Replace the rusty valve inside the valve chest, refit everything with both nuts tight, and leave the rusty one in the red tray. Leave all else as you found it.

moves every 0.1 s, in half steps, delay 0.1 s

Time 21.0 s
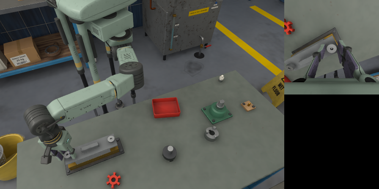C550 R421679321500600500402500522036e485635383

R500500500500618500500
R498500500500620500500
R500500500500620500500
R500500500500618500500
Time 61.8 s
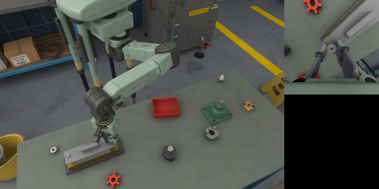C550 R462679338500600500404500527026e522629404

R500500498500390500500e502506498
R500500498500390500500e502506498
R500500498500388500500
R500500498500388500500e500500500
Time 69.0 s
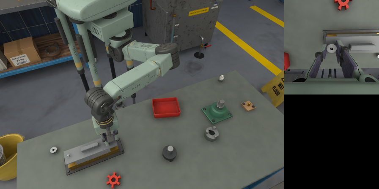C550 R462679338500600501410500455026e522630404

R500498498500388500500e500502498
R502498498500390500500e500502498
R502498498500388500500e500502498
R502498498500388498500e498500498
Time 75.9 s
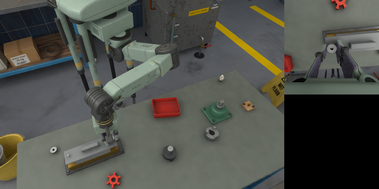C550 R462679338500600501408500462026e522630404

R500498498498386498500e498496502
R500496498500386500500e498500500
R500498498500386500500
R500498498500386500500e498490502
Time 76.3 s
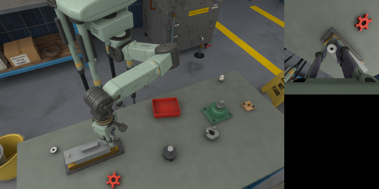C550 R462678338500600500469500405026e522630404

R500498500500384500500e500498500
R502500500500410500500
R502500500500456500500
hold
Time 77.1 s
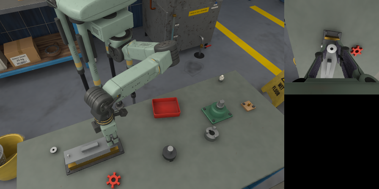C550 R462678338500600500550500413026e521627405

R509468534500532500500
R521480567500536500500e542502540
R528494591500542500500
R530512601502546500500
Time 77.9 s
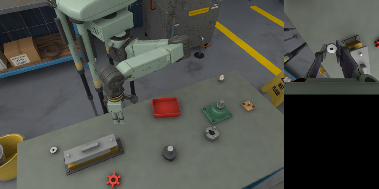C550 R470681363500600499493499400026e538633422

R500570502502528500500e512546491
R500548500500518500500
R498532500500512500500
R500520500500508500500
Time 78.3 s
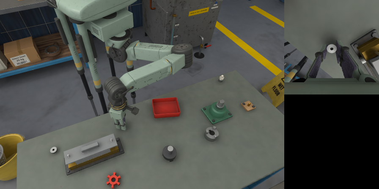C550 R470696365500600500471500404026e541643420

R500510500
R500504500500500500516
hold
R500500500
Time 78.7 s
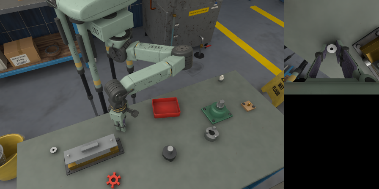C550 R470699365500600500467500405027e541644420

hold
hold
hold
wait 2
R500482500
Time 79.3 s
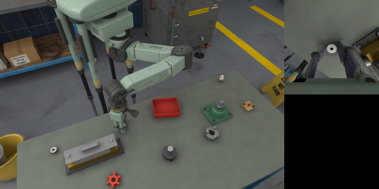C550 R470699365500600501468501405042e541644420

R500460500498502500540
R500436500492512496540
R500416498486524493540
R496402492479532489540e490458508
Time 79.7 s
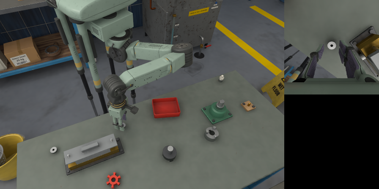C550 R470691365501600498464498407049e541640421

R489398484475538485533
R470414461475544481500
R449438438475546477500
R434466421475542475500
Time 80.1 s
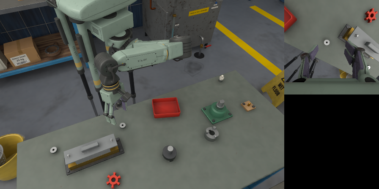C550 R467671361508597479439488421083e536630421

R430488415477538477500
R430498415481534477500e435504427
R430502417481532477500e433522423
R441508429483528479500e442512445
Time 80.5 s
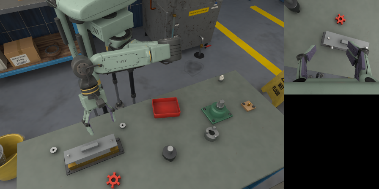C550 R453666343517590460417491445090e522626407

R451508442485524481500e452500464
R470510463489516486500
R483514479492510490500
R494510490496506496500
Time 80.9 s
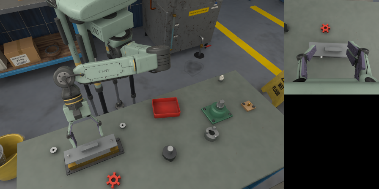C550 R442667331521583449408499461090e512627398

hold
hold
hold
hold
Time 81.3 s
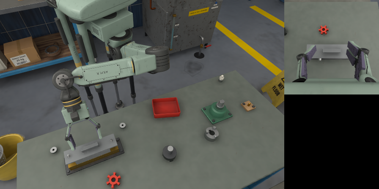C550 R441668330521582447407500463090e511627398

R500516500
R500534500
R500540500
R500536500
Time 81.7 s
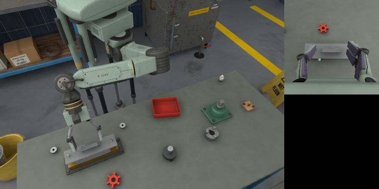C550 R441673330521582447407500463090e511628397

R500528500
R500518500
R500510500
hold
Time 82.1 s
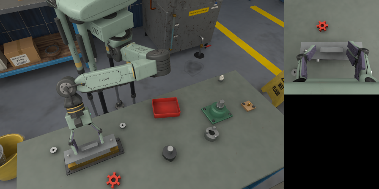C550 R441678330521582447407500463090e512631396

hold
R500500500500500500468
hold
hold
hold
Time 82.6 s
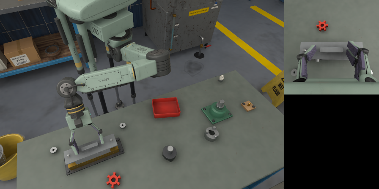C550 R441678330521582447407500463087e512631396

hold
hold
hold
hold
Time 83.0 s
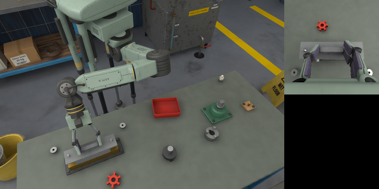C550 R441678330521582447407500463070e512631396

hold
hold
R500482500
R500464500
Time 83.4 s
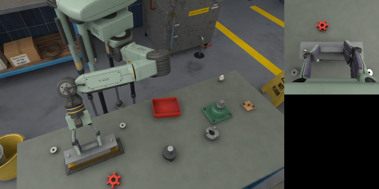C550 R441678330521582447407500463070e512631396

R500444502
R497432512
R480442547
R464464584
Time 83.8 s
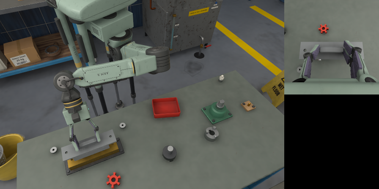C550 R441668331521582447407500463070e511626398

R458504598
R462542594e488500493
R477576559e491522480
R489592527
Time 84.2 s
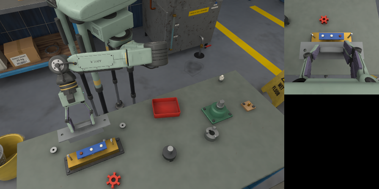C550 R433668349521581446407500463070e509622399

R496580508
R498558504
R500536502
R500524500
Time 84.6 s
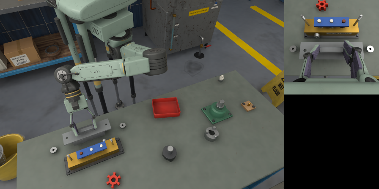C550 R432685353521582447407500463070e508628395

R500510502
R500502502500500500518
hold
R500502500
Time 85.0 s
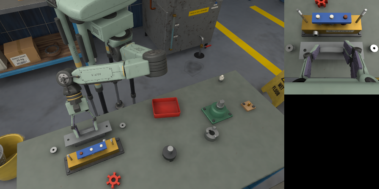C550 R432688353521582447407500463070e508630394

hold
hold
hold
hold
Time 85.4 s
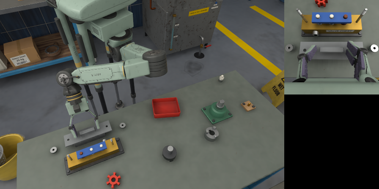C550 R432689353521582447407500463088e508630394

hold
R500478500500500500464
R500456500504504498500
R500440500520528489500
R502436496535554478500
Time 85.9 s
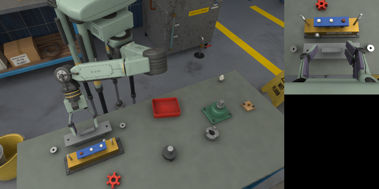C550 R432682353521583448406503467078e509628395

R507446482541568476500e510506504
R513464467541572478500e506520494
R520480451539574484500e503532486
R524490443538576488500
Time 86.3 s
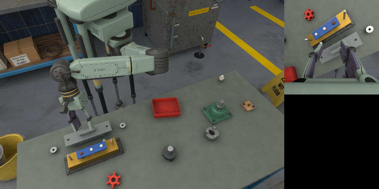C550 R434672348513593467404521520052e511628396

R525498437536578492500
R525504437534578495500
R522512445528574499500
R518518455524568503500e479514483
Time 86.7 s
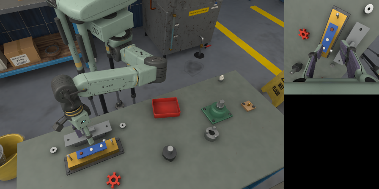C550 R439672335504599489433511573052e508636392

R513518471518552503500e484502491
R505514488510534504500
R500510498504518502500
hold
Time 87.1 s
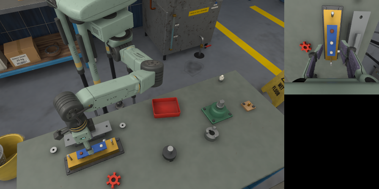C550 R441675329500600500462500592052e505639389

R500500500
hold
R500502500
R500516500
R500530500
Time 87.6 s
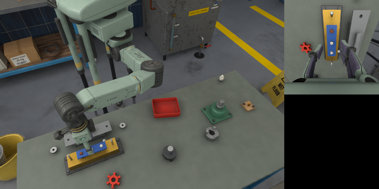C550 R441676329500600500463500593052e505639389

R500538500
R498536500
R498528500
R500518500
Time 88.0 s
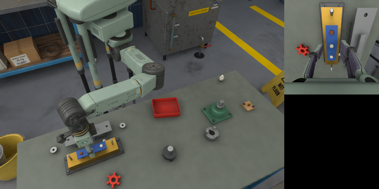C550 R441683329500600500463500593052e506642388

R502510500
hold
hold
R500500500500500500475
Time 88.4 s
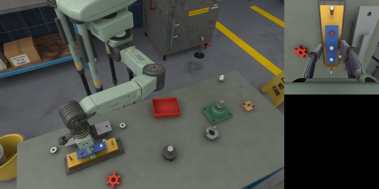C550 R441686329500600500463500593052e507644388

hold
hold
hold
hold
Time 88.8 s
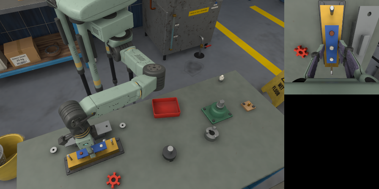C550 R441686329500600500463500593037e507644388

hold
hold
hold
hold
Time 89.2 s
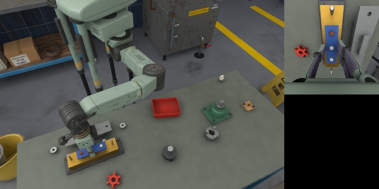C550 R441686329500600500463500593034e507644388

hold
R500486500
R500470500
R508454504
R522448509
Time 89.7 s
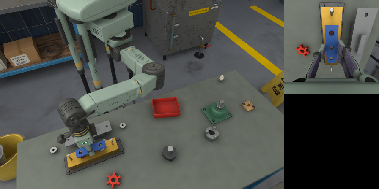C550 R441681329500600500463500593034e507642388

R557460524
R592480536e573472557
R610492543e585476570
R612498545
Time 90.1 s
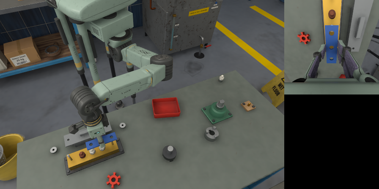C550 R456674335500600499462501593034e515637396

R610502543
R612508543
R602530542
R582556534e551510566
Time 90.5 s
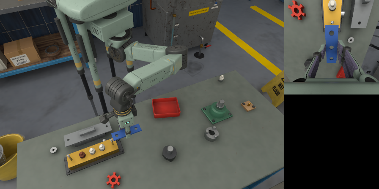C550 R480675345500600499463500593034e533637412

R555580522e536510550
R526586509
R508576502
R500552500
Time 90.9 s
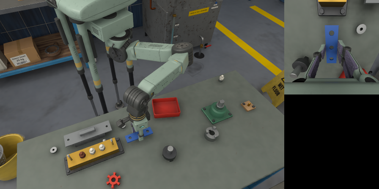C550 R490692349500600500463500593034e541642422

R498534502
R500522502
R500510500
R500502498500500500516
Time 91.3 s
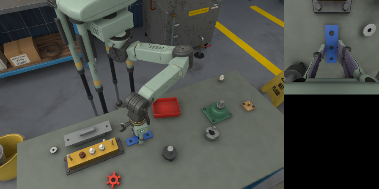C550 R490699349500600500463500593034e543646422

hold
hold
hold
hold
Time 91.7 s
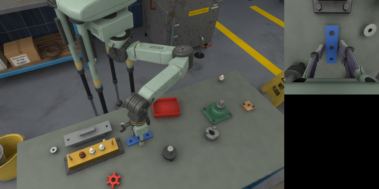C550 R490699349500600500463500593049e543646422

hold
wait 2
R500478500500500500494
R500454500
R498424500
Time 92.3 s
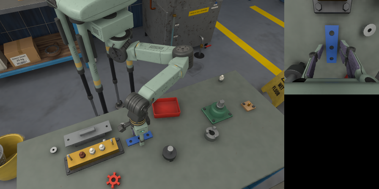C550 R490698349500600500463500593049e542645422

R490406496
R457410484
R423434469
R396462459
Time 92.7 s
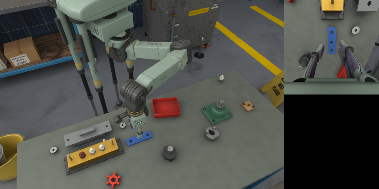C550 R487680347500600500463500593044e538636420

R388488455
R384500453
R384502453
R386500453
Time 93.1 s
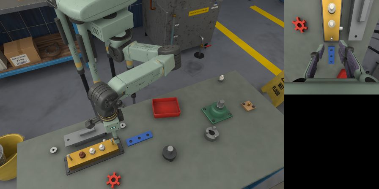C550 R463675338500600501463499593044e522632403

R390502455
R402508460
R420512467
R449518478
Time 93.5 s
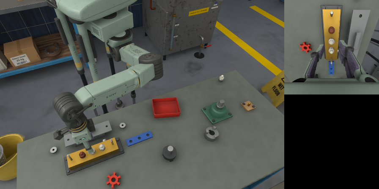C550 R439675329500600501463499593044e502632390

R473520489
R490514494
hold
hold
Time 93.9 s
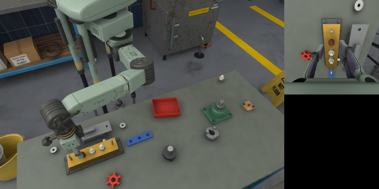C550 R431679325500600500463500593044e496634387

hold
R502516500
R502532500
R500540500
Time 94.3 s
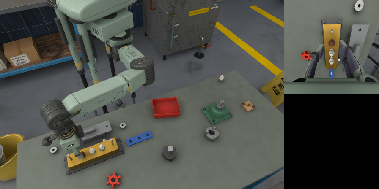C550 R432680325500600500463500593044e496634387

R500536500
R500526500
R500518500
R500510500
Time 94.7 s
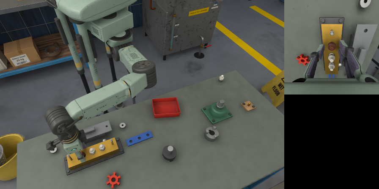C550 R432687325500600500463500593044e498637386

R500504500
hold
R500500500500500500473
hold
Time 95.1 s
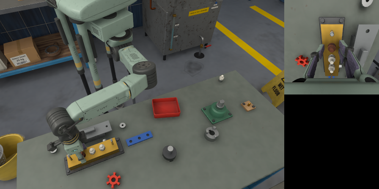C550 R432689325500600500463500593044e498638386

hold
hold
hold
hold
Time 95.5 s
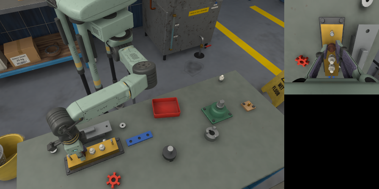C550 R432689325500600500463500593023e498638386

hold
hold
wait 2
R500482500
R500464500
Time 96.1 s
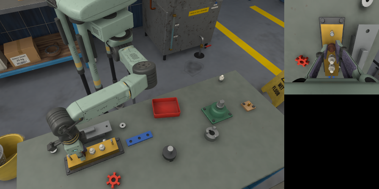C550 R432689325500600500463500593022e498638386

R498448500496498500500
R502438502490494502500
R516422509480488503500
R535414522470484505500e564466545
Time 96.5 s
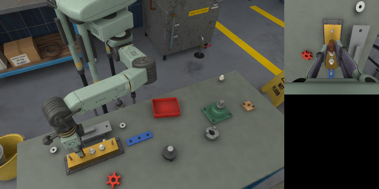C550 R432677326499600495460504591022e498633388

R560432539460484506500e603494560
R582460550456484506500e623524571
R597476558456484506500e628530588
R603482562462486504500e615524601
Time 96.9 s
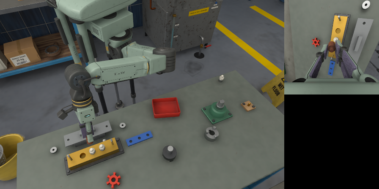C550 R446664335497593464448529580022e518631400

R605488561472486501500e597520606
R607494557484484499500e577520601
R611498555492482496500e560518595
R611500555500482494500e550512596
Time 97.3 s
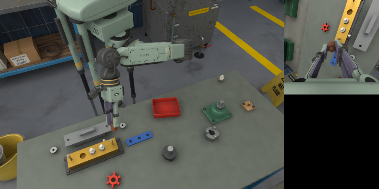C550 R469661348502584446440544567022e540636423

R613502557506482494500e541502602
R611504561510482496500
R605508565516484499500
R603510572524484503500
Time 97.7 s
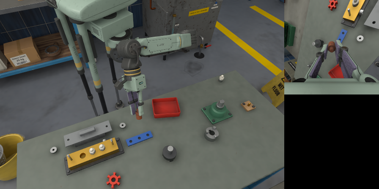C550 R493661361512586450433544560022e550638445

R597514576532484509500e511504576
R590518580541484512500e501482578
R586532584547482516500e495476574
R576544579545482516500e491474562
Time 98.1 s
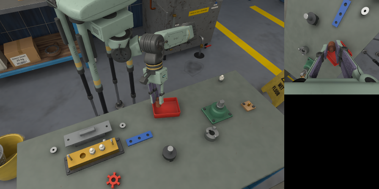C550 R514665378510596473423524559022e553639463

R555560558537484514500e490478544
R530566535527486511500e497494520
R513556515516490507500
R504536506508494506500
